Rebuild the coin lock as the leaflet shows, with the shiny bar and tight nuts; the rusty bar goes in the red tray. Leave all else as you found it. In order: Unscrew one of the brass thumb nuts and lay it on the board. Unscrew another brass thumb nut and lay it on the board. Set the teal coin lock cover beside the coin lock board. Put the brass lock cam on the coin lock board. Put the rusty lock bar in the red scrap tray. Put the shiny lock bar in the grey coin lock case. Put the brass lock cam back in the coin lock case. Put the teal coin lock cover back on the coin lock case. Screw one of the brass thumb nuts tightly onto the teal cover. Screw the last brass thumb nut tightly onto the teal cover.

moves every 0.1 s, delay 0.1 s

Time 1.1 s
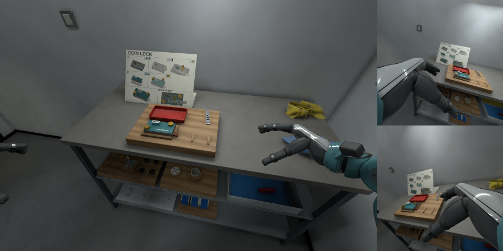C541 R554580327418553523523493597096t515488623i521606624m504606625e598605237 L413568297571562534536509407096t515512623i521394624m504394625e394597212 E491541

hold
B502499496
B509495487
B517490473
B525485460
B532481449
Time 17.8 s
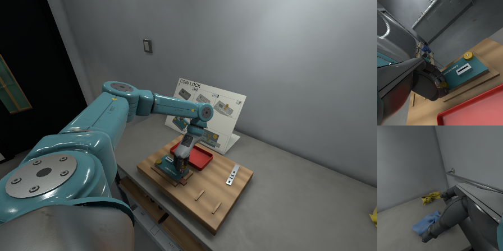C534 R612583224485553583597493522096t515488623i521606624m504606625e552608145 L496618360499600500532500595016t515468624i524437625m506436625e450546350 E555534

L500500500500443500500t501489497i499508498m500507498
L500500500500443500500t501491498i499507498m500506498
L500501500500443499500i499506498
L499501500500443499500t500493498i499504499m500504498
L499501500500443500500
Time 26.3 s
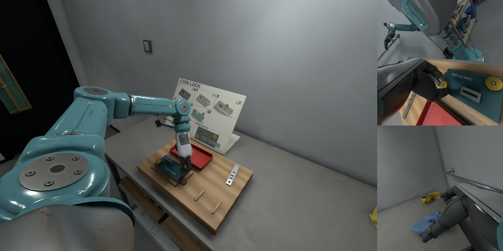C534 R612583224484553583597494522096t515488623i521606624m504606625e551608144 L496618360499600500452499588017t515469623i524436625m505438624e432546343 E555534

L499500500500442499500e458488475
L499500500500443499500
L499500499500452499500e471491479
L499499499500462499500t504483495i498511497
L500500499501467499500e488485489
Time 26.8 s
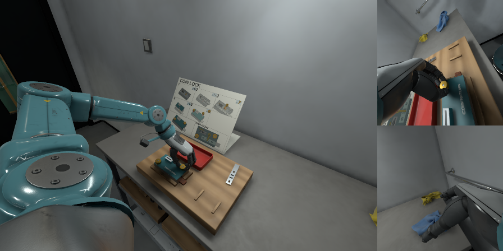C534 R612583223485553583597493522096t515488623i521606624m504606625e552607144 L495618360499600500401499512017t515469623i524436625m505438624e416540333 E555534

L500500499501474499500
L501499499500486499500
Lt504484495i499510497m501505498
Lt504485495i499509497
Lt504486496m501504499
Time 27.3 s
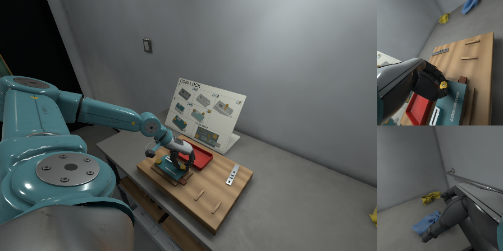C534 R612583223485553583597494522096t515488623i521606624m504606625e552608144 L496618360500600500402500482017t515469624i524436625m506438624e415536331 E555534

Lt503489497i499507498m500503499
Lt501496499i499502500m500501500
L500499500500503500500t500501500i500499500m499500500
L500499500500511500500t500501500i500499500m500499500
L500500500500520500500t500502500i500498500m500498500
L499500501500531500500t500502500i500498500m500498500
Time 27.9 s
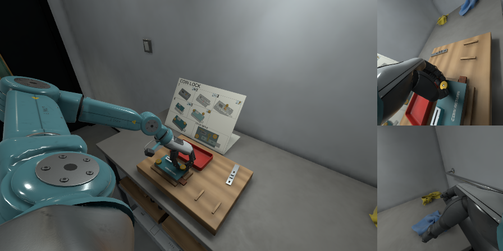C534 R612583223485553583597494522096t515488623i521606624m504606625e552608144 L496618360499600499400499492021t514471624i524435626m506436625e415537332 E555534

L500499501500540499500t500503500i500497500m500497500
L501499501500547499500t500502500m500498499
L501500501501552499500
L501500501501556500500m500499500
L501500501500557501500t501501501m500498501
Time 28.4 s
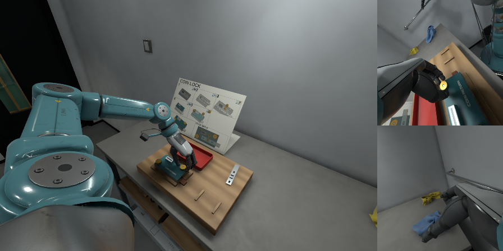C534 R612583223485553583597494522096t515488623i521606624m504606625e552608144 L496618360501600500425500566026t514473624i524431626m506433624e429544342 E555534

L501500501500557501500
L501501501501557501500t501501500
L500501501501557501500e540507512
L501500501501557501500t500501500
L501500501501557501500
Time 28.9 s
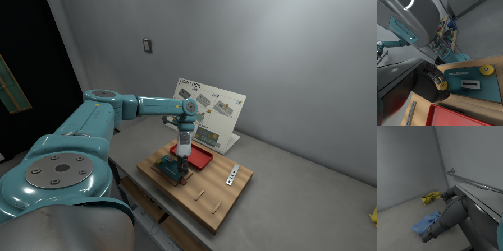C534 R612583223485553583597493522096t515488623i521606624m504606625e552607144 L496618360501600499519501598028t515475624i524431626m506431625e449550349 E555534

L500501500501558501500
L500501500501558500500
L501500500501557500500
L501500500501557500500e503495501
L501501500501557500500
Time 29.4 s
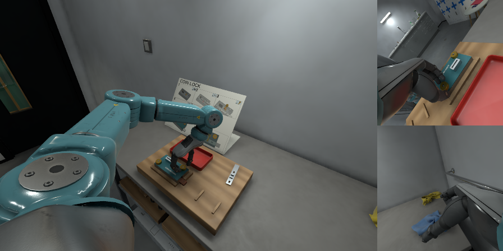C534 R612583224485553583597494522096t515488623i521606624m504606625e552608144 L496618360500600499594500533029t515475625i524431626m506431625e456550350 E555534

L500500500501557500500
L499500499500556500500
L499500499500556500500
L500500499500556500500
L500500499500557500500
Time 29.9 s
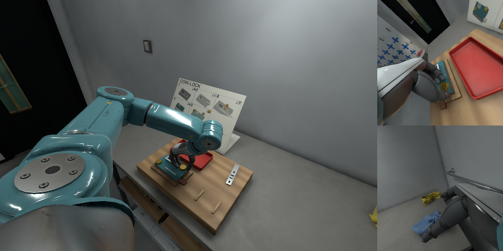C534 R612583224484553583597494522096t515488623i521606624m504606625e552608144 L496618360500600500577500436029t515475625i524431626m506431625e446548348 E555534

L499500500500557500500
L498500500500557500500
L499500500500556499500
L499501500500556499500
L499501501500557499500e456490468
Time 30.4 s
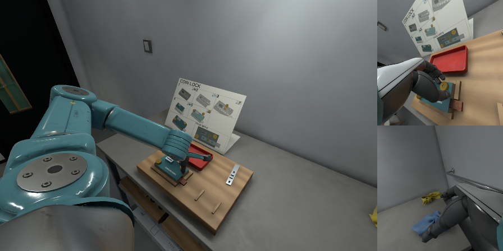C534 R612583223484553584597494522096t515488623i521606624m504606625e552608144 L496618359500600500484500401029t515475625i524431626m506431625e421543337 E555534

L498501501500547499500
L499500502500525499500
hold
hold
hold
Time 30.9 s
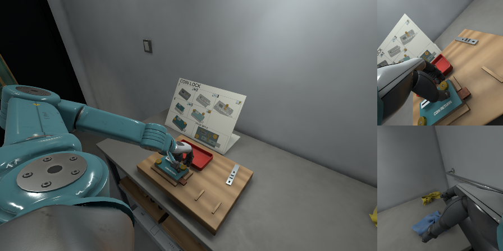C534 R612583223484553583597494522096t515488623i521606624m504606625e551608144 L496618360499600500436500423029t515475625i524431626m506431625e413541330 E555534

Lt500497500i500503500m500502500
Lt500494500i500505500m501505500
L500500500500498500500
L500500500500496500500t500494499i499503499m500503499
L500500500500489500500t501488496i499506498m499505498
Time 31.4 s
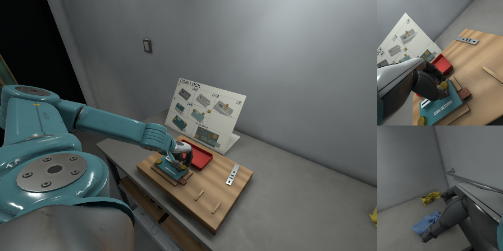C534 R612583224485553583597493522096t515488623i521606624m504606625e552608144 L496618360500600500437500422021t515471625i524436626m507435625e414541331 E555534

L501500500500479500500t502481494i498509497m499508497
L501500500500464500500t502482494i499510497m500508497
L501500501500451500500
L501500501500444500500t503482494i498510497m500508497
L501499501500442500500
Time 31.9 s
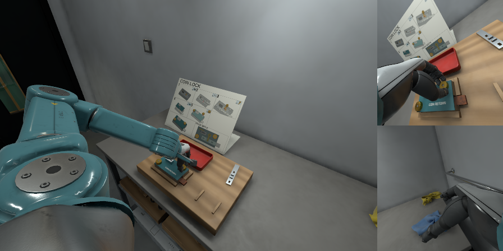C534 R612583224485553583597493522096t515488623i521606624m504606625e552608145 L496618360500600499492499400016t514469624i524437625m507437625e427545341 E555534

L501500501500442501500t503484495i498508498m499507498
L501500501500443501500t503485496i499507498m500506498e551504519
L501499501500443501500t503487496i499506498m500505498
L501499501500443501500t503489497i499505499m500504499
L501500501500442501500t503491498i499504499m500503499
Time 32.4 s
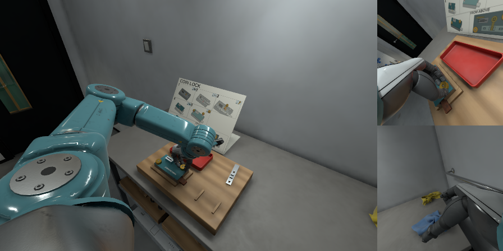C534 R612583223485553583597494522096t515488623i521606624m504606625e552607144 L496618360501600500582499442017t514469624i524437625m506437625e450547350 E555534

L500500501500442501500t503492498i499503499m500502499
L500500501499442500500t502494498i500503499m500502499
L500500501499443500500t502495499i500502500m500501500
L500500501500443500500i500503499m500502499
L500500501500442500500t503491498i499505499m500504499
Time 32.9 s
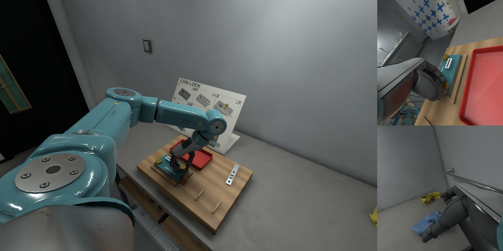C534 R612583223485553583597493522096t515488623i521606624m504606625e552607144 L496618360500600500591500541018t514470624i524437625m506436625e456550350 E555534

L499500501500442499500m500504498
L499500501500442499500i499504499
L499500501500442499500t502493498m500503499
L499500501500442499500t502494498i499503499m500502499
L499500501500442499500t502494499
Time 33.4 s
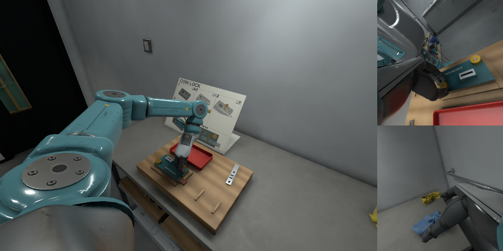C534 R612583223484553583597494522096t515488623i521606624m504606625e552607144 L496618360499600500511500599018t514469624i524437625m506436625e445550348 E555534

L499500501500442499500t503493498
L499499501500442499500t503489497i499505498m500504498
L499500500500442499500t503487496i499507498m500505498
L499500500500442499500t503487496i499508498m500506498
L499500500500444499500t503483495i499509498m499508498e463482476
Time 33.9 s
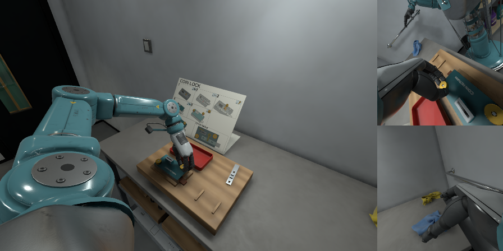C534 R612583223484553583597494522096t515488623i521606624m504606625e552607144 L496618360499600500420499560017t515469624i524437625m506436624e424542339 E555534

L499500500501452499500i498509497m499508497
L499500500501461499500t503484495i498509497
L499500500501467499500t503487496i498507498m500505498e491480491
L500499500500474499500t502490497i499506498m501504499
L500499500500486499500t502491498
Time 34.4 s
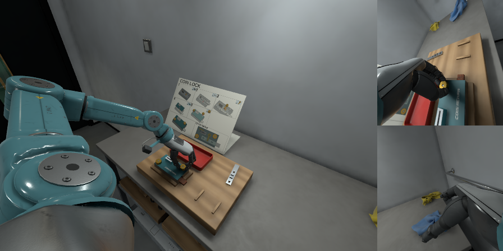C534 R612583224485553583597493522096t515488623i521606624m504606625e551608145 L495618360499600500401499489017t515468624i524436625m506437625e416534332 E555534

Lm500504499
Lt502491498i499505499
Lt502492498m500503499
Lt501494498i499504499
L500500500500501499500t500498499i500502499m500501499
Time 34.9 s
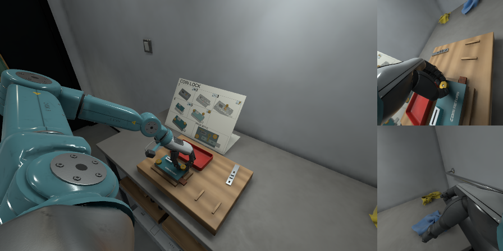C534 R612583224484553583597494522096t515488623i521606624m504606625e551608145 L496618360500600500402500482018t515469624i524436625m506436625e416534332 E555534

L500500500500503500500t500501500i500500499m500499500
L499499501500510500500t500501500i500499500
L500499501500519500500t500502500i500498500m500498500
L500500501500532500500t500502500i500498500m500498500
L500500500500543500500t500504500i500497500m500496500
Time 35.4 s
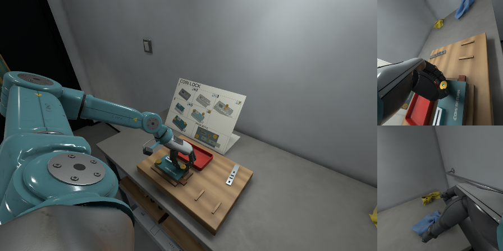C534 R612583224484553583597493522096t515488623i521606624m504606625e551608145 L496618360500600500400500502022t515471624i524434625m506435625e418537334 E555534

L501499500500551500500t500503500i500497500
L501499501500555500500
L501500501500557500500i499500500
L501501501500557500500
L501501500501557501500
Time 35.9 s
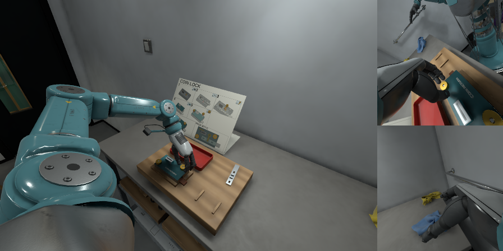C534 R612583224485553583597494522096t515488623i521606624m504606625e551608144 L496618360501600500444501583028t515474624i524431625m506431625e434548344 E555534

L501501500501557501500e541513514
L500501501501558501500i501500500
L501500501501558501500
L501500500501557501500
L501501500501557501500e522500504
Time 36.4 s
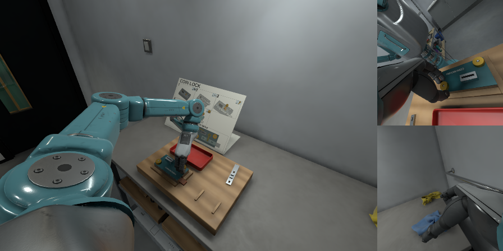C534 R612583223485553583597494522096t515488623i521606624m504606625e552608144 L496617360501600499542500591028t515475624i524432625m506431625e452552349 E555534

L500501501501557501500
L501500500501557500500
L501500500501557500500e501492501
L500500499501557500500
L500500499501557500500
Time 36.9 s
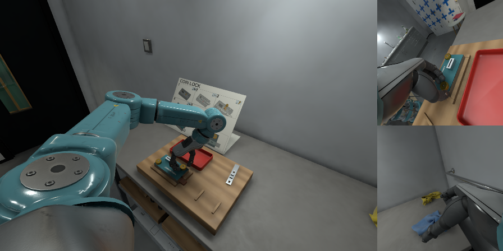C534 R612583223485553583597493522096t515488623i521606624m504606625e552607144 L496617360500600500600500509028t515475624i524432625m506431625e455550350 E555534

L499501499500557500500
L499501500500557500500
L500500499500556500500
L500500499500556500500
L499500499500556500500
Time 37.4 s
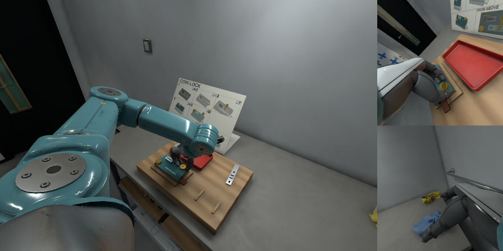C534 R612583223484553583597494522096t515488623i521606624m504606625e552607144 L496617360500600500559500419028t515475624i524432625m506431625e440547347 E555534

L499500500500557500500
L499500500500557500500
L499500501500557499500
L498501501499557499500
L498501501500542499500e473490478
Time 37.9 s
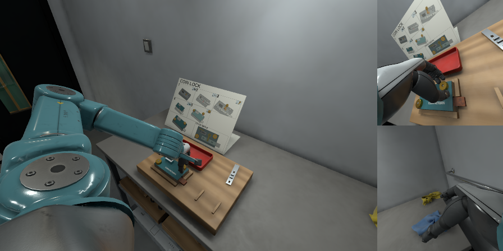C534 R612583223484553584597494522096t515488623i521606624m504606625e552608145 L496618359499600500460500408028t515475624i524432625m506431625e417541333 E555534

L499500502500520499500
hold
hold
L500500501500499499500
hold
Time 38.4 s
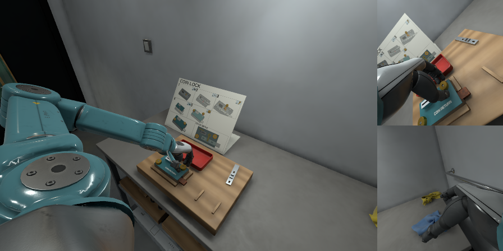C534 R612583224484553583597494522096t515488623i521606624m504606625e551608145 L496618360499600500436500423028t515475624i524432625m506431625e414540331 E555534

hold
Lt500497500i500503500m500503500
Lt500496500i500505500m500505500
L500500500500499500500
L500500500500497500500t501498500i499501500m500501500
L500500500500489500500t501491498i499504499m500503499
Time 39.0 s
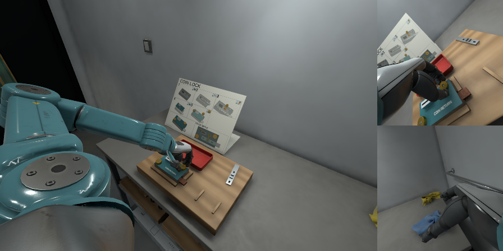C534 R612583224485553583597494522096t515488623i521606624m504606625e552608145 L496618360500600500437500422021t515472624i524435626m506435625e414540331 E555534

L500500500500479500500t502483495i499508497m500507497
L501500499500463500500t502481494i499510497m500509496
L501500500500450500500
L502499500500444500500t503482494i498510497m499508497
L501499501500443501500
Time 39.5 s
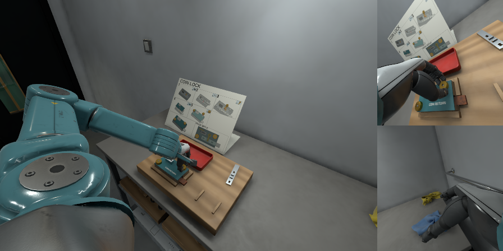C534 R612583224485553583597494522096t515488623i521606624m504606625e552608145 L496618360501600500492500400017t514469624i524437625m507437624e427545341 E555534

L501499501500443501500t504482494
L501500501500443501500e549508518
L501500501500442501500
L501499501500442501500
L500499501500443501500
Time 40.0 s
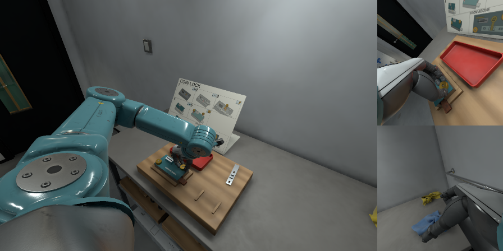C534 R612583224485553583597493522096t515488623i521606624m504606625e552608145 L496618360501600500582500442016t513469624i524437625m506437624e450549349 E555534

L500499501500443500500t505483495i498508498m500507498
L500499501500442500500t505484495
L500500501499442500500e508501501
L500500501499443500500t504486496i499507498m500506498
L500500501500443499500t503488497i499506498m500504498
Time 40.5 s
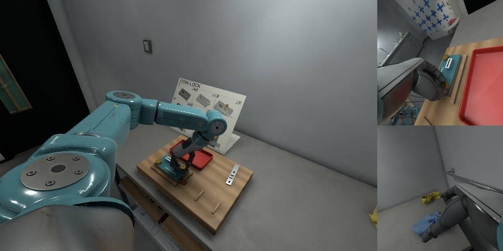C534 R612583224485553583597494522096t515488623i521606624m504606625e551608145 L496618360500600500591500541017t514469624i524437625m506437625e456551350 E555534

L499500501500442499500t503490497i499505498
L499500501500442499500t503492498m500503499
L499500501500442500500i499505499
L499499501500442499500t503488496i499507498m500505498
L499500500500442499500t503486496i499508498m500506498
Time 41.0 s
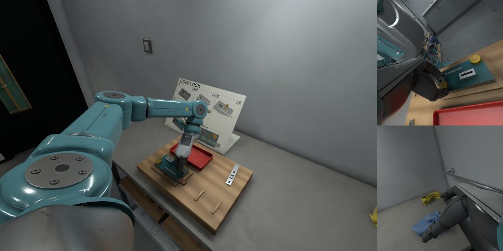C534 R612583224484553583597494522096t515488623i521606624m504606625e551608145 L496618360499600501511500599018t515469624i524437625m506437625e445550348 E555534

L499500500500443499500
L499499500500443499500
L499499500500442499500
L499500500500442499500
L499500500500444499500t503488497i498506498m500505498e465480477
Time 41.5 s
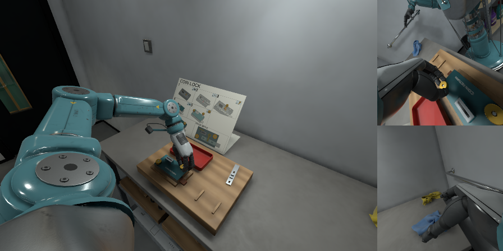C534 R612583224484553583597494522096t515488623i521606624m504606625e552608144 L496618360499600500420499560017t515469624i524437625m506437625e424542339 E555534

L499500500501453499500t503489497m500504498
L499500500501462499500
L499500500501467499500t502490497i499506498e493480492
L500499500500474499500t502487496i499508498m500506498
L500499500500486499500t502485496i499509498
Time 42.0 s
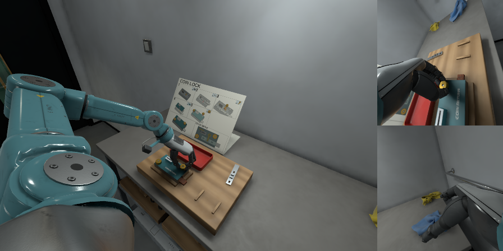C534 R612583224485553583597493522096t515488623i521606624m504606625e551608145 L495618360499600500401499490017t515469624i524436625m506437625e417533333 E555534

Lt503484495i498510497m500507497
Lt503485495i498509497
Lt503488496i499507498m500506498
Lt502490497i499506498m500504498
Lt501496499i500502499m500502499
L500499500500502500500t499500500i499500500m500499500
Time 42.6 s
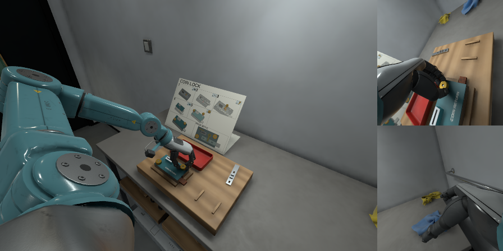C534 R612583224484553583597494522096t515488623i521606624m504606625e551608145 L496618360500600500402500482017t515469624i524437625m506437625e416532332 E555534

L500499500500509500500t500501500i500499500m500499500
L500499500500519500500t500501500i500498500m500498500
L500500501500532500500t500502500i500498500m500498500
L500500500500544500500t500503500i500497500m500497500
L501500500500552500500m500497500
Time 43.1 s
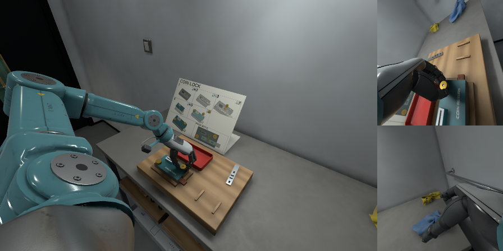C534 R613583224485553583597493522096t515488623i521606624m504606625e552608145 L495618360499600500401499517023t514471624i524433626m506434625e420538336 E555534

L502499501500556499500t500502500m500498500
L501500501500557500500t501502500
L501500501500557501500
L500501501501557501500
L501501500501557501500e541513514
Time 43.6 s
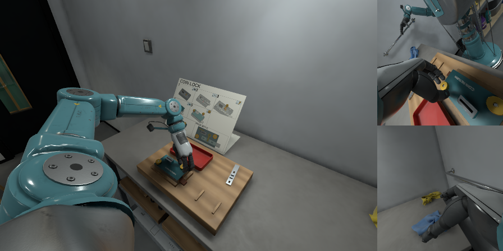C534 R612583224485553583597494522096t515488623i521606624m504606625e551608145 L496617360501600500462501592028t515474624i524431626m506431625e438550346 E555534

L501501500501557501500
L501500501501558501500
L500501501501558501500
L500501500501557501500
L500500500502557501500e515497503
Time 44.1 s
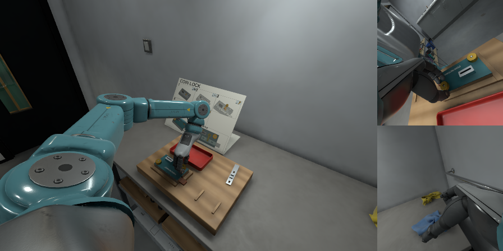C534 R612583223485553583597494522096t515488623i521606624m504606625e552608144 L496617360501600499560500580028t515475624i524431626m506431625e454553349 E555534

L501500500502557501500e510489503
L501500500501557500500
L500501499500557500500e494493500
L499501499500557500500
L500500500500557500500
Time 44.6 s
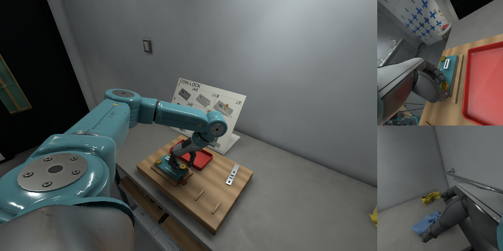C534 R612583224484553583597493522096t515488623i521606624m504606625e552608145 L496618360500600500599500488028t515475624i524431626m506431625e453549350 E555534

L500500499500556500500
L500500499500556500500
L499500499500557500500
L499500500500557500500
L499500500500557500500
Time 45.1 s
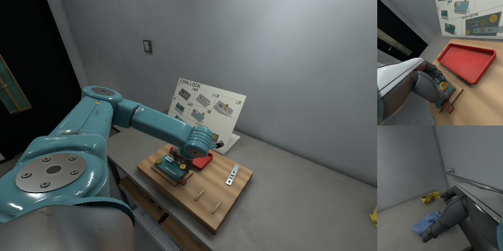C534 R612583223484553583597494522096t515488623i521606624m504606625e551608145 L496617360500600500540500409028t515475624i524431626m506431625e435546345 E555534

L499501500500557499500
L498501500500557499500
L498502501500556499500e461487470
L499501502500542499500
L500499502500520499500
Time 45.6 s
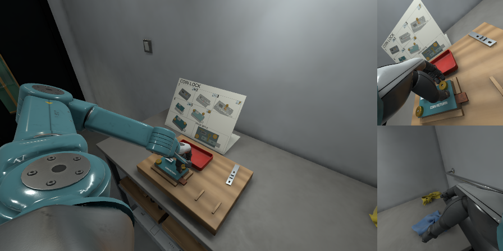C534 R612583224484553584597493522096t515488623i521606624m504606625e552608145 L496618360499600500444500417028t515475624i524431626m506431625e415540332 E555534

hold
L500500501
hold
Lt500497501i500504500m501502501
Lt500496501i500506500m501504501
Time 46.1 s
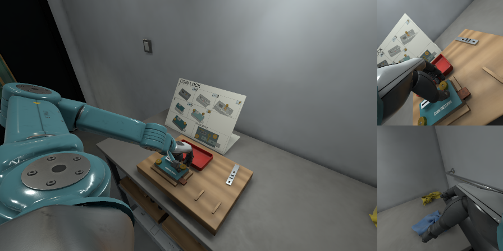C534 R612583224484553583597494522096t515488623i521606624m504606625e552608145 L496618360500600500436500423028t515475624i524431626m506431625e414540331 E555534

Lt500495500m500505500
L500500501500499499500i499502499m500502499
L500500500500496499500i500501500m500502500
L500499500500488500500i500501500m500502500
L500499500500477501500t500497499m500501500
